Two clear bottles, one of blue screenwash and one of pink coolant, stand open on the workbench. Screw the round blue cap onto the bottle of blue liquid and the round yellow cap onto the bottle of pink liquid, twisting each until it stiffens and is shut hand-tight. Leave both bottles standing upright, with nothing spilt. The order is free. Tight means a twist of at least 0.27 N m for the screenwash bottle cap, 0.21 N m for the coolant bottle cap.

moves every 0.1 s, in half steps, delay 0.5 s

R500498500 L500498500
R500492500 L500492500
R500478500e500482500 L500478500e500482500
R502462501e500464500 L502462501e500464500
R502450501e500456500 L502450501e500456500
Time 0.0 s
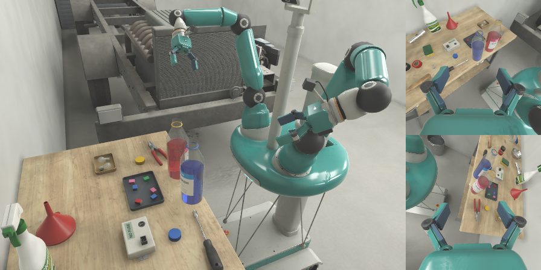C534 R483603526519565426426461446096e542572585 L553602411419556519525502597096e623568468

R502448501e500458500 L502448501e500458500
R500452500e500458500 L500452500e500458500
R500464500e500458500 L500464500e498458499
R500480500e502466501 L500480500e497466500
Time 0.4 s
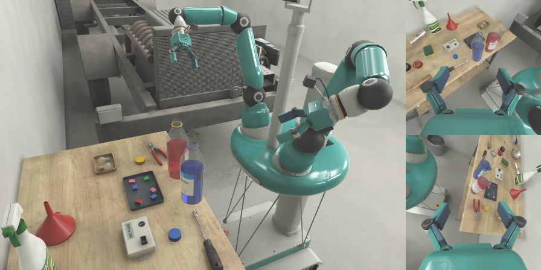C534 R483599526519565426426461446096e542570585 L553599411419556520525502597096e623567468

hold
hold
hold
hold
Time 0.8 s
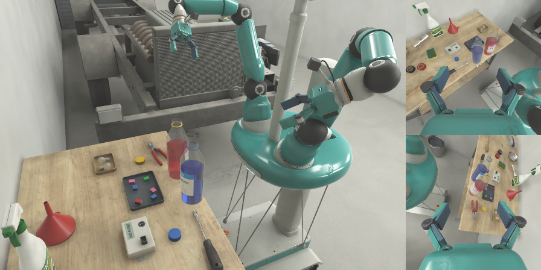C534 R483589526519565427426461446096e542561585 L553589411419556519525502597096e624557468

L499496502
L488500505497502500500
L474506512493506502500
L450514523485512503500
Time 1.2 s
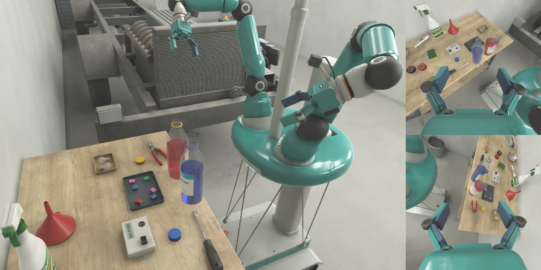C534 R483588527519565426426461446096e542557585 L553588411419556519525502597096e623553468

L428520534477516502500
L414526541472522503500
L409528544466528503500
L406528544462534502500
L405528546459538502500
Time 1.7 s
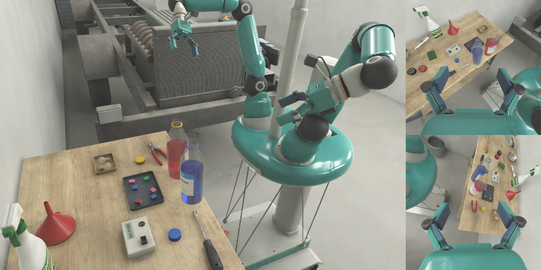C534 R483588527519565426426461446096e542557585 L550588412420556520527505596096e625553467

L405528546455542501500
L405528546455544501500
L403528545455544501500
L403530545455546501500
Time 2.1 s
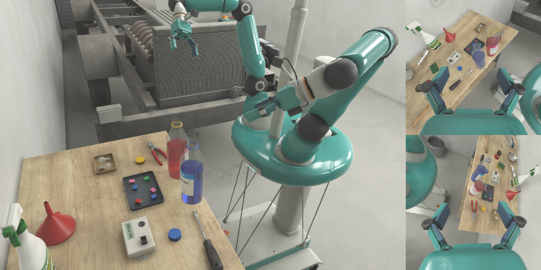C534 R483588527519565426426461446096e542557585 L532594420422559521542524588096e628555459

L405530546455546501500
L404532547455544501500
L404534547457544501500
L405536549457544501500
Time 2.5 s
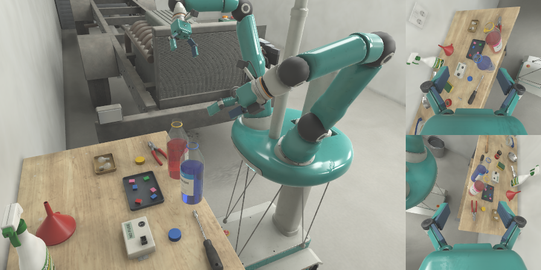C534 R483588526519565426426461446096e542557585 L512601430429567523565548559096e618556446

L408540551459544500500
L411544554459542500500
L416550555460540501500
L420554556460540501500
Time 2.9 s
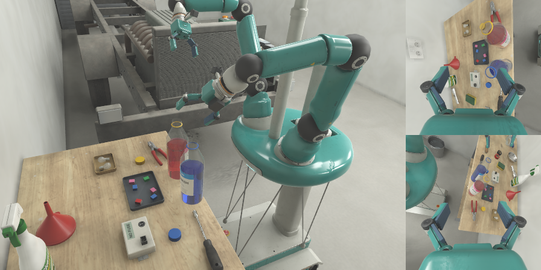C534 R483588526519565426426461446096e542557585 L491608439437575522578560516096e597556441

L426560558459542500500
L432566560457542498500
L441572562459540497500
L448576563459540497500
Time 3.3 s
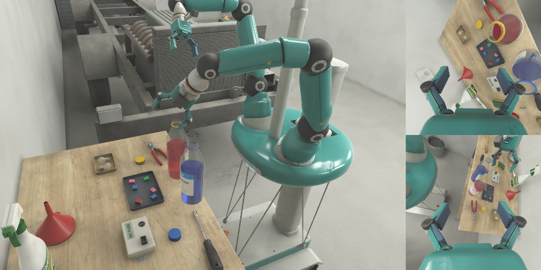C534 R483588526519565427426461446096e542557585 L471617450445582517577557472096e574561443

L452580561460538498500
L454584558464536496500
L459594549470532496500
L469600537476528498500
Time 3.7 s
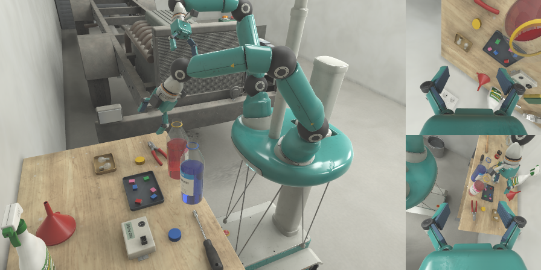C534 R483588526519565427426461446096e542557585 L454630462450587508563542435096e554569452

L483596520480524499500
R503496500 L496586505486520499500
L503562500492512501500
L503538500494506501500
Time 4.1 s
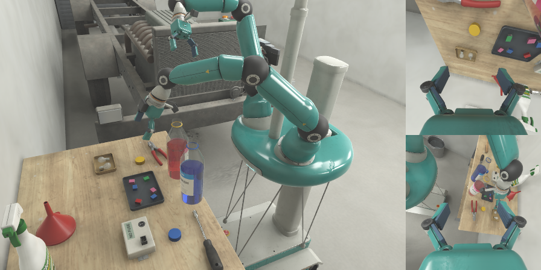C534 R483588526519565427426461446096e542557585 L443648476454589496542517411096e539581464

L502514501
L501502498500502500500
L501496498
hold
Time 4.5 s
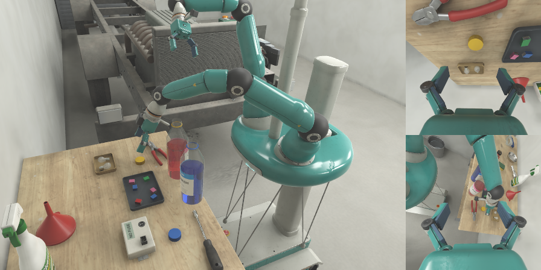C534 R483588527519565427426461446096e542557585 L439669481455589491524502403096e530593469

hold
hold
L502496501
L502494501
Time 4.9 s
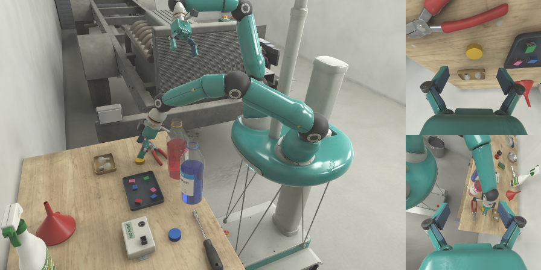C534 R483588527519565426426461446096e542557585 L439674481455589490521500402096e529595469

hold
hold
hold
L503506500500500500464
L503516500
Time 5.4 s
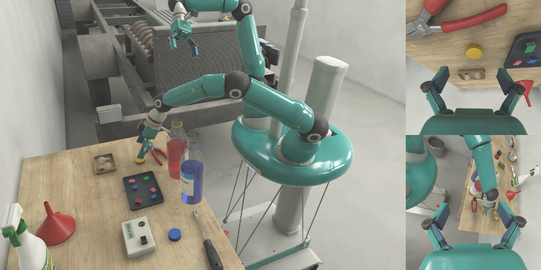C534 R483588526519565426426461446096e542557585 L439674481455589490521500402096e529594469

L503528500
L503536500
L503536500
L501530498
L500518500
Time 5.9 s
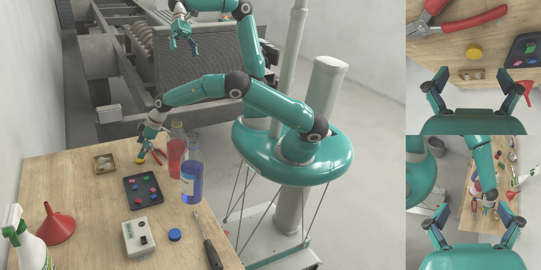C534 R483588526519565426426461446096e542557585 L439675481455589490521500402096e529594469

L500510500
hold
hold
hold
